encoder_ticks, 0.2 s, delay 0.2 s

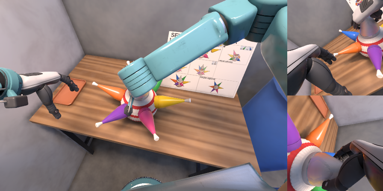R joints 112 16 -115 119 -134 81 -113, 477 -61 207, 33 -46 -83, 82 58 0, 56, tips 13 8 124, 20 82 125, 3 77 125. L joints 69 62 -54 137 65 -78 53, 410 179 251, -4 -12 -99, -94 34 0, 89, tips 15 5 125, 21 -98 126, 4 -99 126. Torso joints 323. Base. Camera 135 -15 572, 60 -12 -79, -20 -98 0
3327,2225,741,3406,522,2973,766,56,13,8,124,20,82,125,3,77,125,2829,2749,1437,3610,2783,1155,2650,89,15,5,125,21,-98,126,4,-99,126,323,0,0,2048

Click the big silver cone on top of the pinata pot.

3318,2222,732,3400,509,2969,771,41,17,36,120,21,64,124,5,68,123,2830,2746,1436,3605,2784,1155,2647,89,15,5,125,22,-98,126,4,-99,126,322,0,0,2048
